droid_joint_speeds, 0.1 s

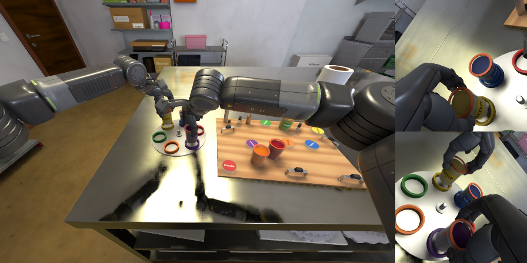R joints 115 18 -94 93 -109 71 -120, 567 25 91, 3 -2 -100, 94 33 2, 41, tips 16 19 124, 24 75 125, 6 76 125, -10 43 56, -22 42 51. L joints 116 29 -102 68 97 -55 9, 685 138 93, 1 3 -100, -87 50 0, 42, tips 15 -19 124, 24 -76 125, 6 -76 125, -10 -42 56, -22 -42 51. Torso joints 176. Base. Head 0 30. Camera 174 1 416, 76 0 -65, 0 -100 0

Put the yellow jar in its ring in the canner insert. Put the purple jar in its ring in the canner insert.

[-0.05, 0.03, -0.03, 0.00, -0.05, -0.05, -0.01, 0.72, 0.000, 0.000, 0.000, 0.000, 0.000, 0.000, 0.000, 0.000, 0.000, 0.000, 0.000, 0.000, 0.000, 0.000, 0.000, -0.06, 0.05, 0.01, 0.05, -0.03, 0.11, -0.09, 0.72, 0.000, 0.000, 0.000, 0.000, 0.000, 0.000, 0.000, 0.000, 0.000, 0.000, 0.000, 0.000, 0.000, 0.000, 0.000, 0.000, 0.000, 0.000, 0.00, 0.00, 0.00]
